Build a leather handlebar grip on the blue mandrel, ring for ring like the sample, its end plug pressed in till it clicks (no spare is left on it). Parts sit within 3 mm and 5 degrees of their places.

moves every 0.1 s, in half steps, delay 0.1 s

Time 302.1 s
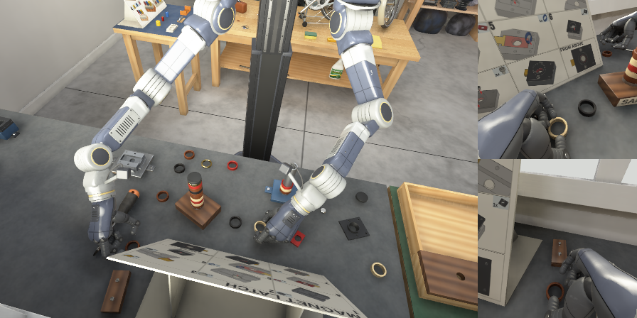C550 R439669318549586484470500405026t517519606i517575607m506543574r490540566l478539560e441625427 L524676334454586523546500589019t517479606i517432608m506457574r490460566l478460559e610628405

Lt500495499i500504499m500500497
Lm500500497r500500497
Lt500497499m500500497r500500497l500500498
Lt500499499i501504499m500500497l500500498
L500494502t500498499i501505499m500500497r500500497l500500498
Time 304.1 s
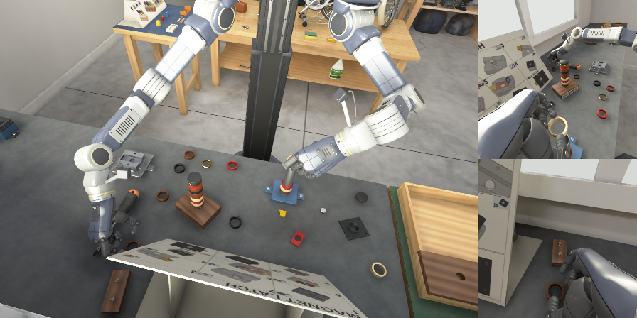C550 R439669318549586484470500405026t517519606i517575607m506543574r490540566l478539560e441625427 L544634362471586542583501556018t517477607i517432608m506456564r490457557l478458552e630618407

L506518508i501505498m500499499l501500499
Lt499500499i500503499m500500501r500501501l501501500
Lm500500502r500501502l501501502
Lm500501503r500501503
Lm500501503l500501502
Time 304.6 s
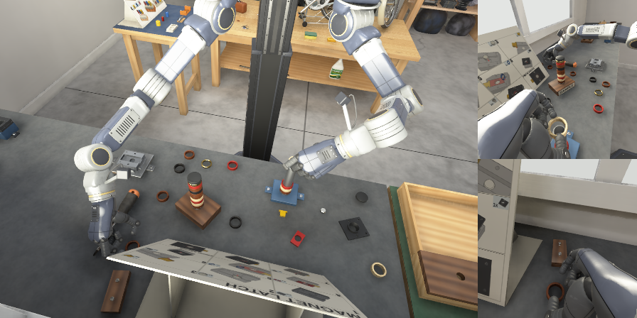C550 R439669318549586484470500405026t517519606i517575607m506543574r490540566l478539560e441625427 L545637364472586544584500554019t517477606i517432608m506456565r490458558l479459553e631620409

L500504504
L500510506
L500514504
L502514502
L502516502
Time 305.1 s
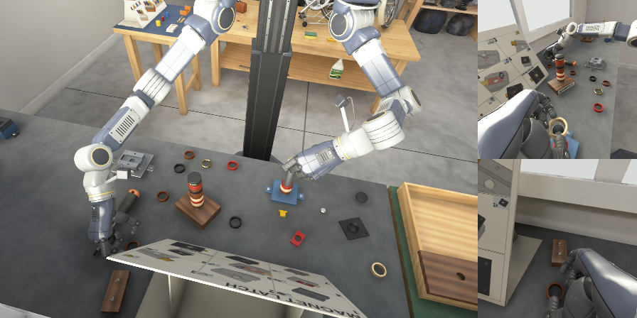C550 R439669318549586484470500405026t517519606i517575607m506543574r490540566l478539560e441625427 L545640364472586544584500554018t517478606i517432608m506457567r490458559l478460554e630621410

L502518502
L502522502
L500528504
L500540504e498512508
L502548502
